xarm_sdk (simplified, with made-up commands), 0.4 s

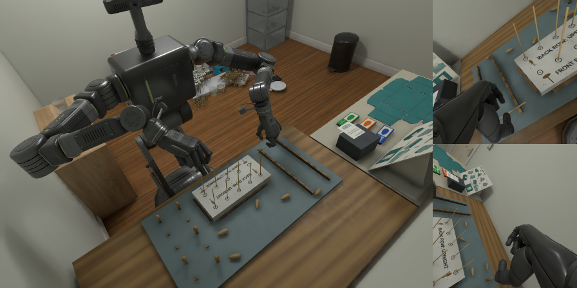R 489 -119 298, 33 5 -94, 74 61 29, 19, tips 16 23 106, 17 70 107, 6 44 74, -10 40 66, -21 39 59. L 399 251 65, -17 -7 -98, -99 2 17, 11, tips 18 -28 106, 18 -66 108, 6 -43 74, -10 -40 66, -21 -39 59. Base. Camera 929 -308 878, -59 35 -72, 60 80 -10
right.set_servo_cartesian([489.1, -119.3, 297.5, 162.9, 9.4, 126.7])
right.set_gripper_position(166)
right.move_thumb(16.5, 23.1, 106.1)
right.move_index(17.0, 70.1, 107.4)
right.move_middle(6.2, 43.6, 74.4)
right.move_ring(-10.1, 40.0, 65.7)
right.move_little(-21.2, 39.4, 59.3)
left.set_servo_cartesian([398.7, 250.9, 64.9, 170.4, -4.2, -90.2])
left.set_gripper_position(101)
left.move_thumb(17.5, -28.0, 106.3)
left.move_index(17.9, -65.6, 107.9)
left.move_middle(6.0, -43.3, 74.1)
left.move_ring(-9.9, -40.1, 65.6)
left.move_little(-21.0, -38.7, 59.1)
base.move(0.0, 0.0, 0.0)

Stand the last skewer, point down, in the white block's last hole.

right.set_servo_cartesian([489.5, -119.5, 297.3, 162.9, 9.3, 126.7])
right.set_gripper_position(173)
right.move_thumb(16.5, 22.6, 105.9)
right.move_index(16.2, 70.2, 107.4)
right.move_middle(6.2, 43.6, 74.3)
right.move_ring(-10.1, 40.1, 65.5)
right.move_little(-20.9, 39.5, 59.3)
left.set_servo_cartesian([396.4, 251.8, 46.8, 170.0, -0.1, -90.6])
left.set_gripper_position(104)
left.move_thumb(17.5, -27.8, 106.8)
left.move_index(17.9, -65.6, 107.8)
left.move_middle(6.0, -43.3, 74.3)
left.move_ring(-9.9, -40.2, 65.3)
left.move_little(-20.7, -38.7, 59.1)
